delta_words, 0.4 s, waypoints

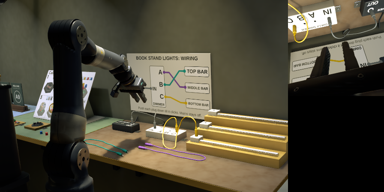R -35 312 1477, 35 77 54, -84 1 54, 26. Base. Camera 497, -1 20 98, 100 7 0

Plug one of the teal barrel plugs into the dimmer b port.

R left 35 up 85 near 47 tipnear 11 ccw 18 tipleft 5 B500500500
